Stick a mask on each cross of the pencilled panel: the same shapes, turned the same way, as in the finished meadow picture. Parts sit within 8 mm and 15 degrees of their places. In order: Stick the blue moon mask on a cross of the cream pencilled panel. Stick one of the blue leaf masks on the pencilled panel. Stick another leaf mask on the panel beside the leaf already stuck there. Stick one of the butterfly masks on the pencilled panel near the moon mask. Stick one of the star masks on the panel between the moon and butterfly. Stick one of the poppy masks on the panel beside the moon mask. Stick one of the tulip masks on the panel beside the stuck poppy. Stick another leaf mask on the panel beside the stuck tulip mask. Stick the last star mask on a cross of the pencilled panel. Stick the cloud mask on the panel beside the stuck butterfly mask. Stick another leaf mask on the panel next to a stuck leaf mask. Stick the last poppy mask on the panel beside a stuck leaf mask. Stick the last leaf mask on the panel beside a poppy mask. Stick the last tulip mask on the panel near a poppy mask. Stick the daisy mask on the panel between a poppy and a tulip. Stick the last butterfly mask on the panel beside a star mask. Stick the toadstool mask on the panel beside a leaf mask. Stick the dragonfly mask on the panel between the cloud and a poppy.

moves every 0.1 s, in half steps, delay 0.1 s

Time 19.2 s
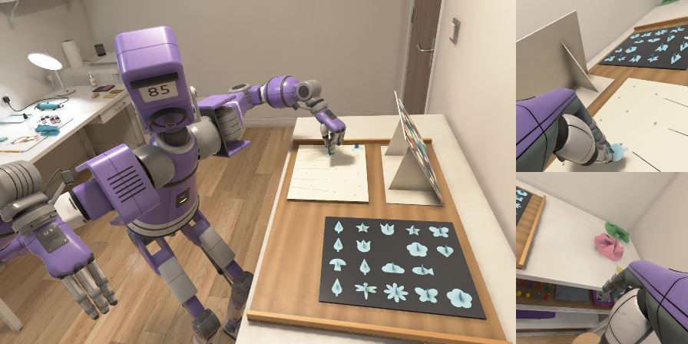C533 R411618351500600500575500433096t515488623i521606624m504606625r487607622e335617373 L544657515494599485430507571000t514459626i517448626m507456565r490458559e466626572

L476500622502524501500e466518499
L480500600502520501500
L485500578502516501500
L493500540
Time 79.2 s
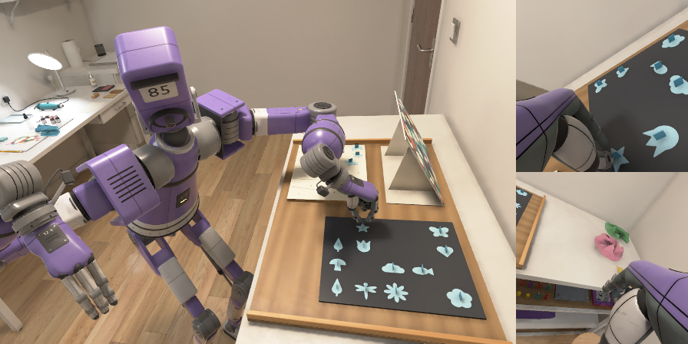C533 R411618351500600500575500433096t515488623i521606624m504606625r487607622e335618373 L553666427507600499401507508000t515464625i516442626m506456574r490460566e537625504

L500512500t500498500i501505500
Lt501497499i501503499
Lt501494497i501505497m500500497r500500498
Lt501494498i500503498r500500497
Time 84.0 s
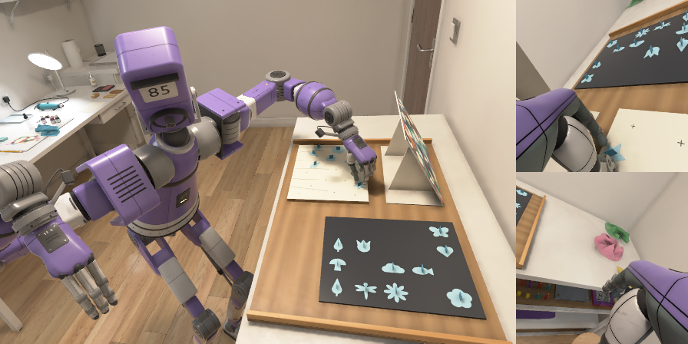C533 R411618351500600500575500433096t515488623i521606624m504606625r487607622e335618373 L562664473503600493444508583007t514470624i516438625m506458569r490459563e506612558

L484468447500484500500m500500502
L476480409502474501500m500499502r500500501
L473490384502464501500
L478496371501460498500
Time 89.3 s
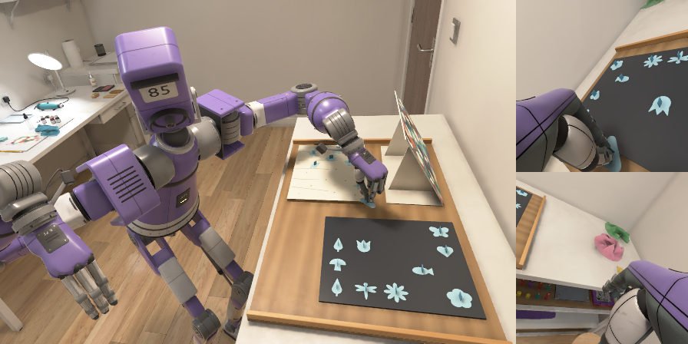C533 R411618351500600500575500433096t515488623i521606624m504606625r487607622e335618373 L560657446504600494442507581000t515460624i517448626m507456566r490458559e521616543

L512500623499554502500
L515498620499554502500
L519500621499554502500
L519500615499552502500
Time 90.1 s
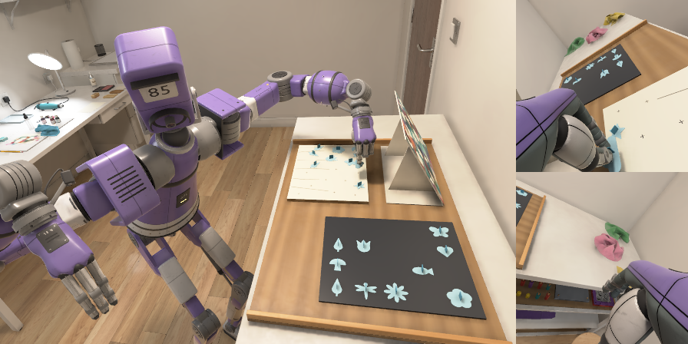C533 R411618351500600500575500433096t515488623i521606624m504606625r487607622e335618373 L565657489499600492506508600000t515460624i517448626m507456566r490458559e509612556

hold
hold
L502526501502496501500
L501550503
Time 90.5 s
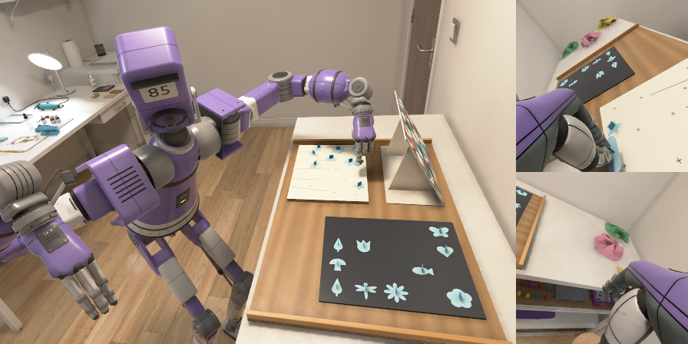C533 R411618351500600500575500433096t515488623i521606624m504606625r487607622e335618373 L565657491499600492509508599000t515460624i517448626m507456566r490458559e509612556

L501550503
L502536501
L500524500500498500500
L500518500
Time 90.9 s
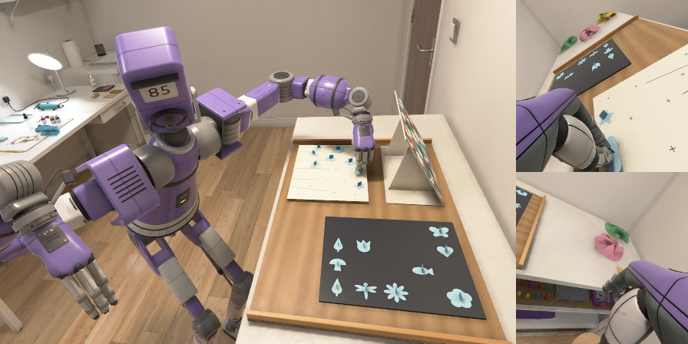C533 R411618351500600500575500433096t515488623i521606624m504606625r487607622e335618373 L566666491499600493507507599000t515460624i517448626m507456566r490458559e509613555

L500508500500500500500
L500504500
Le501508503
hold
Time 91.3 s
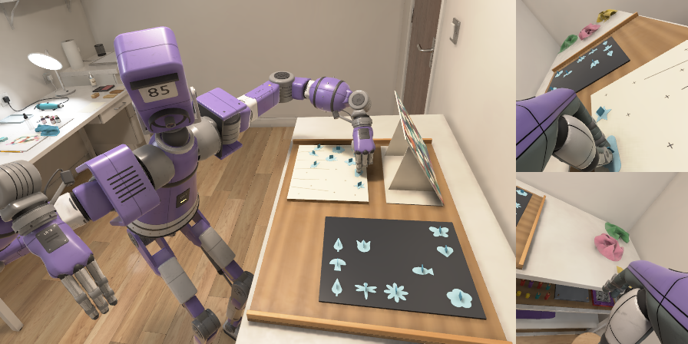C533 R411618351500600500575500433096t515488623i521606624m504606625r487607622e335618373 L566668491499600493507507600000t515460624i517449626m507456566r490458559e509613555

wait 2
L500500500t501495498i501505498
Lt500498500i500502500
L500500500t500501500i500499500
Lt500501500i500499500
Lt500502500i500498500
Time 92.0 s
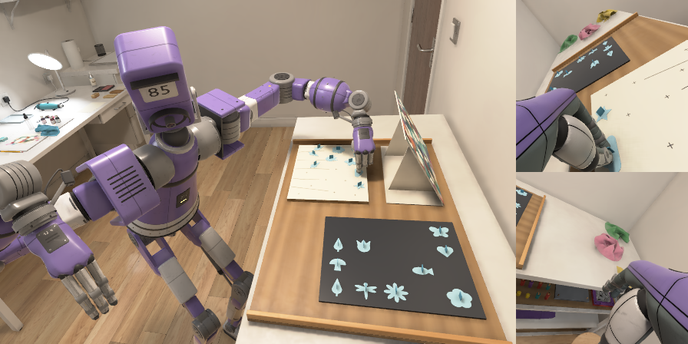C533 R411618351500600500575500433096t515488623i521606624m504606625r487607622e335618373 L566668491498600493507507600000t515461625i517448626m507456566r490458559e509614555

L500498500t500502500i499498500
L500494500t500505500i499493500m500500501r500500501
L500486500t501507500i499491500m500500505r500501504
L500472500t500505500r500501505
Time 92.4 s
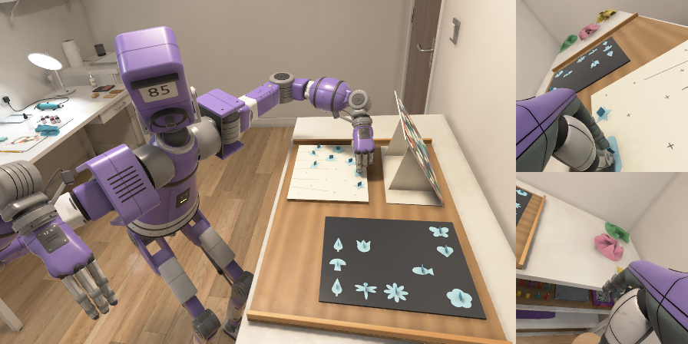C533 R411618351500600500575500433096t515488623i521606624m504606625r487607622e335618373 L566667491498600493507507600001t514465625i516443625m507456567r490458559e509613556

L500460496500498500500t500503500m500500505r500501505
L492460476500490500500m500501503
L483468450500480500500m500500502r500501502
L471480422500468500500m500500502
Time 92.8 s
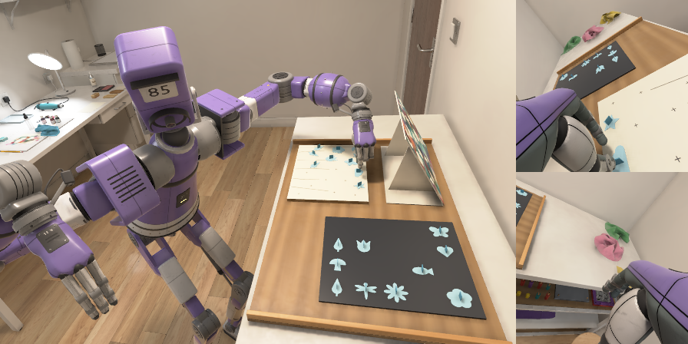C533 R411618351500600500575500433096t515488623i521606624m504606625r487607622e335618373 L565660489499600493504507600007t515469625i516438626m507457572r490459565e508613556

L464490400500460500500
L460496388500456500500
L459498385500454500500
L459500385498454499500
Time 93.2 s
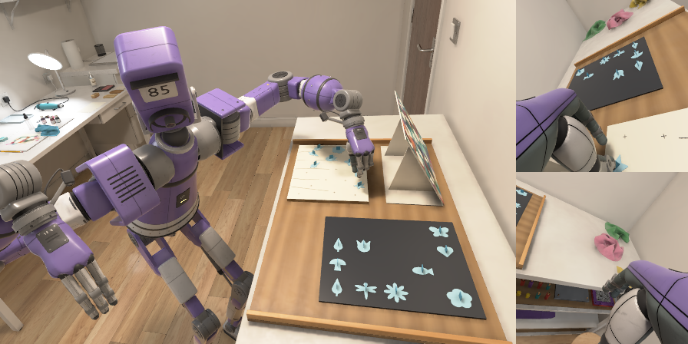C533 R411618351500600499575500433096t515488623i521606624m504606625r487607622e335618373 L558657469501600494476506597007t515469625i516437626m507457574r490460566e510612555

L460502388498454499500
L462502388500452500500
L462500384498450499500e579524391
L462498384498452499500e576520371
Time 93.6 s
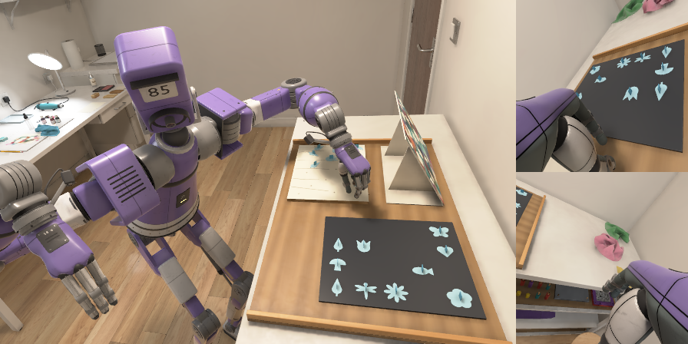C533 R411618351500600499575500433096t515488623i521606624m504606625r487607622e335618373 L549657445503600495446506584007t515469625i516437626m507457574r490460566e522617542

L463498387498454499500e566522350
L460500383500452500500e555524328
L459500385501452498500e534516320
L460502388501452498500e511510319
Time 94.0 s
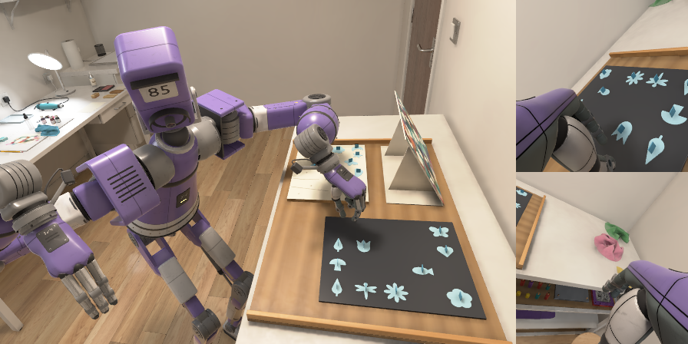C533 R411618351500600499575500433096t515488623i521606624m504606625r487607622e335618373 L539657417505600495418507556007t515469625i516437626m507457574r490460566e538622501

L460500388501454498500e490502324
L457502384500454500500e471486332
L457504386500456500500e456456343
L464508406501462498500e452446376
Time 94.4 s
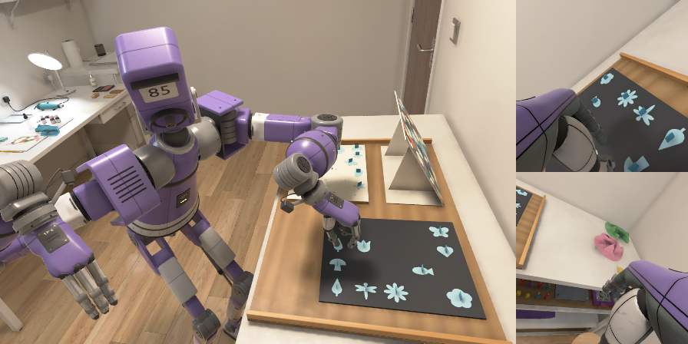C533 R411618351500600499575500433096t515488623i521606624m504606625r487607622e335617373 L531657393506600498403507525007t515469625i516437626m507457574r490460566e532619465

L475508432499472497500e456456410
L488506465498486499500e476478456
L497502490
hold
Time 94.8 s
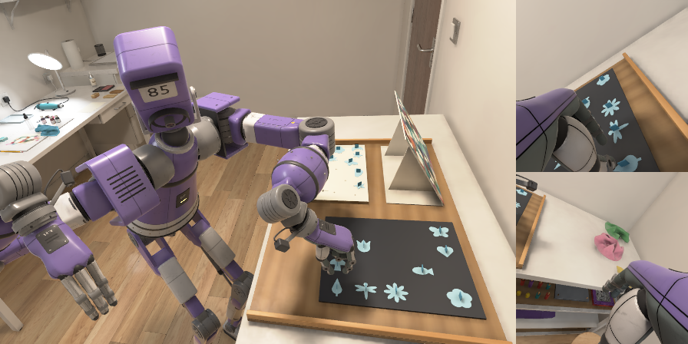C533 R411618351500600500575500433096t515488623i521606624m504606625r487607622e335618373 L526659381508600499401508508007t515469625i516437626m507457574r490460566e526613453

L500500500
hold
hold
L500524500t500494500i500506500e500500500
L498546499e499504497
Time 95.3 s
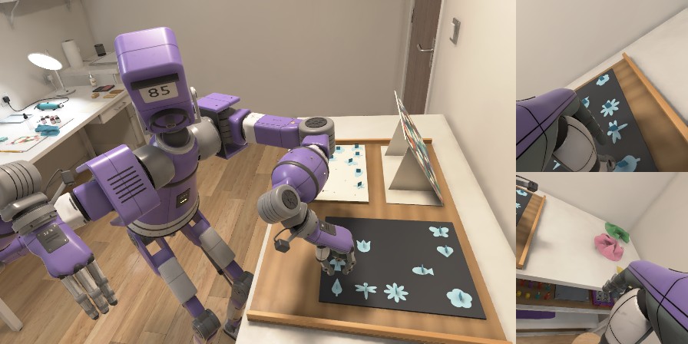C533 R411618351500600500575500433096t515488623i521606624m504606625r487607622e335618373 L526659381507600499401508508007t515469625i516437626m507457574r490460566e526613453

L498546499t500494500i500506500e499510497
L500534500t500494500i501506500e500510500
L500520500t500495500i501506500
L500512500t501499499
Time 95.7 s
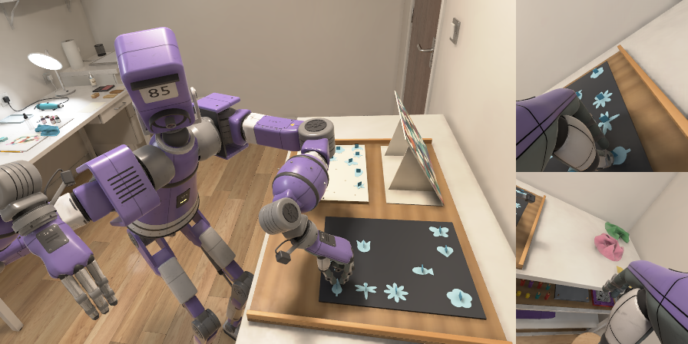C533 R411618351500600500575500433096t515488623i521606624m504606625r487607622e335618373 L526668380507600499401507508000t515462625i516445626m507457574r490460566e526615453

Lt501495498i501505498m500500499r500500499
Lt501494498i501504498m500500497r500500497
Lt501491498i501504498
Li500504499m500500497r500500497
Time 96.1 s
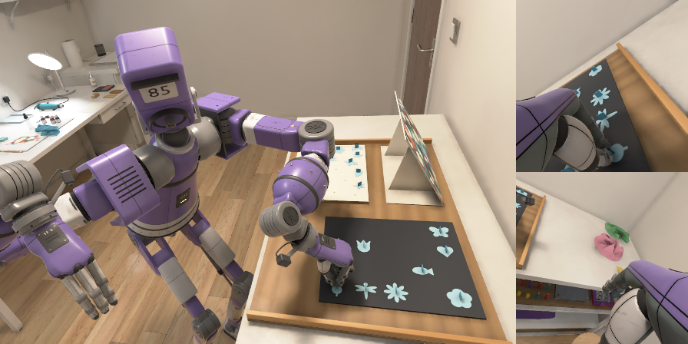C533 R411618351500600500575500433096t515488623i521606624m504606625r487607622e335618373 L526669380507600499401507508000t515462625i517450625m507457572r490460564e526615453

Lm500500497r500500497
Lm500500497
hold
Li501505498m500500497r500499499
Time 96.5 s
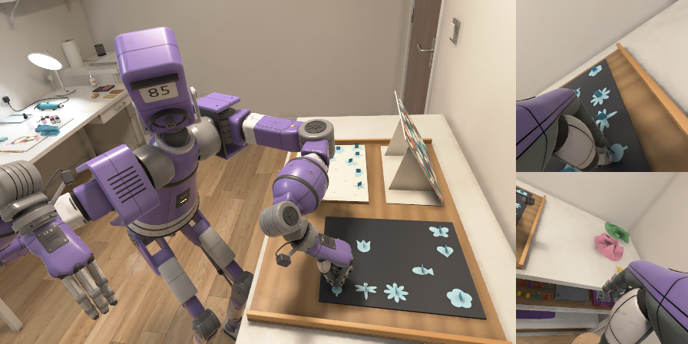C533 R411618351500600500575500433096t515488623i521606624m504606625r487607622e335618373 L526669380507600499401507508000t514461625i517449625m507457569r490460560e526615453

L500494500i501506498r500499499
L501484503m500499498r500499499
L504468517500508500500r500499499
L510456534500520500500
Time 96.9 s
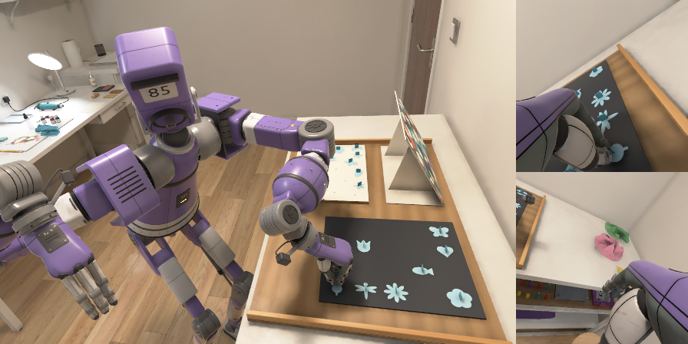C533 R411618351500600500575500433096t515488623i521606624m504606625r487607622e335618373 L526667381507600499401508509000t514461625i517450625m507456566r490459559e527613455

L517452560500536500500
L521458583500548500500e548470629
L523474595499554502500e542490650
L520492596499556502500e528508657
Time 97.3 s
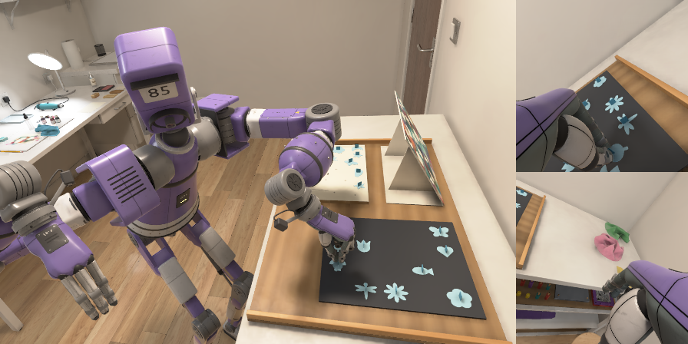C533 R411618351500600500575500433096t515488623i521606624m504606625r487607622e335618373 L529658392508600497406508532000t514461625i517450625m507456566r490458559e534609471

L515500592500554500500e512514655
L513502593502556501500
L512500591501554503500
L511500592501554503500
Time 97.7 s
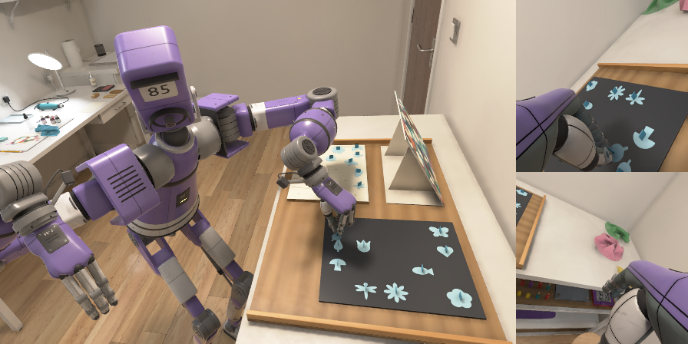C533 R411618351500600500575500433096t515488623i521606624m504606625r487607622e335618373 L533657415505600494430508571000t514461625i517450625m507456566r490458559e536612512

L508500595499556502500
L503500596500556500500
L500500592502556501500
L500500592501556503500
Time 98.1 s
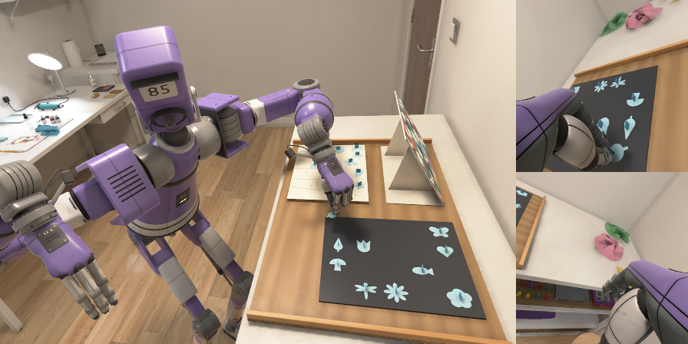C533 R411618351500600500575500433096t515488623i521606624m504606625r487607622e335618373 L534657435503600493464508593000t514461625i517450625m507456566r490458559e524614539

L498500592499554502500
L494500592499554502500
L490500591502556501500t502491497i501505498r500500499
L489500593502558501500e460510536
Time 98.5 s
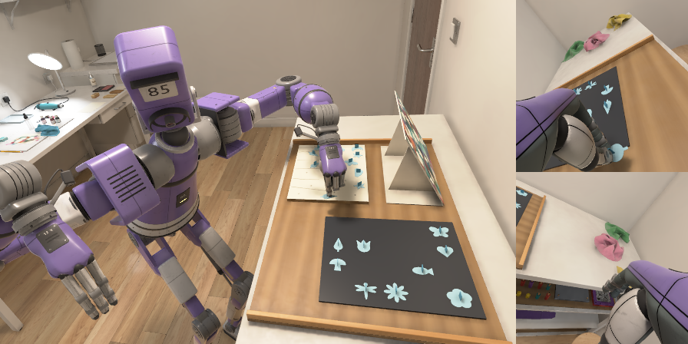C533 R411618351500600500575500433096t515488623i521606624m504606625r487607622e335618373 L533657455499600492503508600000t514461625i517450625m507456566r490458559e512615553

L486502591501556503500e467512528
L481500591501556503500e472508523
L478500594502558501500e476504518
L477502592502558501500e479506515
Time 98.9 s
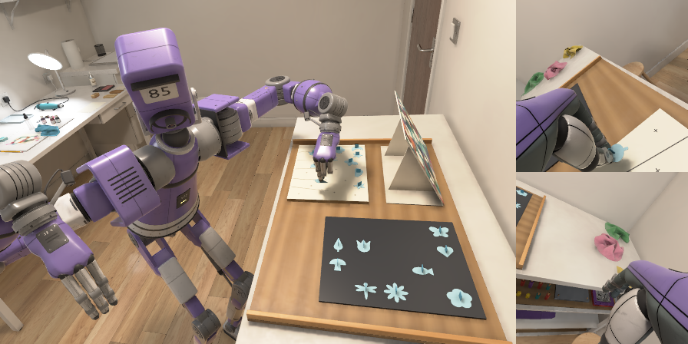C533 R411618351500600500575500433096t515488623i521606624m504606625r487607622e335618373 L530657472497600492538508592000t515461625i517450625m507456566r490458558e505617558

L475502591504558501500e480504512
L472502592503556503500e482504512
L476500577503546503500e484504509
L481500559504536501500e489504506
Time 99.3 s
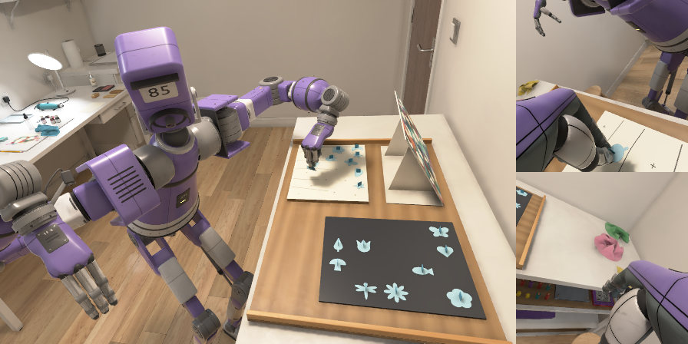C533 R411618351500600500575500433096t515488623i521606624m504606625r487607622e335618373 L524657493494600494575509566000t515461625i517450625m507456566r490458558e498618563

L490500531504520501500
hold
Li500503499
hold
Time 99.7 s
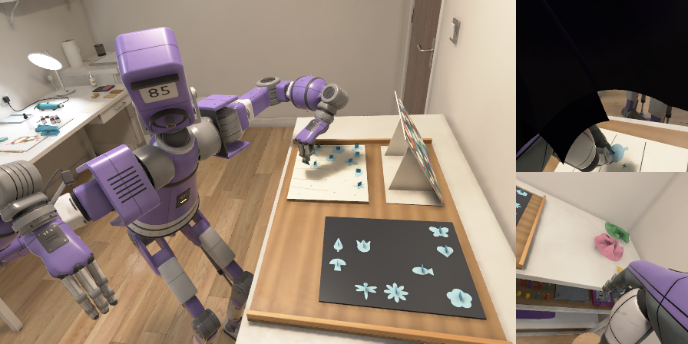C533 R411618351500600500575500433096t515488623i521606624m504606625r487607622e335618373 L522657499493600496582508556000t515461625i517450625m507456566r490458558e498618563

L499504502
L500524500503494499500
L501544498503490499500
L500544500500492500500
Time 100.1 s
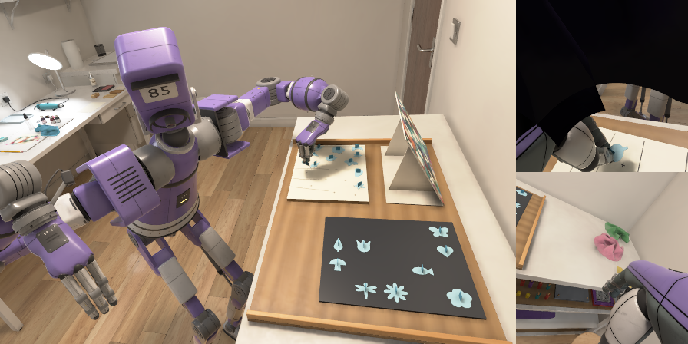C533 R411618351500600500575500433096t515488623i521606624m504606625r487607622e335618373 L522660499493600497581507559000t515461625i517450625m507456566r490458558e497618563

L500536500
L500524500
L500516500
hold
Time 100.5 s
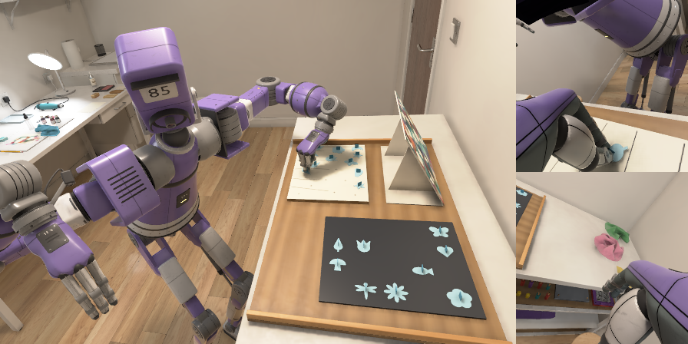C533 R411618351500600500575500433096t515488623i521606624m504606625r487607622e335618373 L522667499493600497579508561000t515461625i517449625m507456566r490458558e497618564

hold
Lt502493498
L500500500t500498500i500501500
L500498500t500501500i500499500
Lt500501500
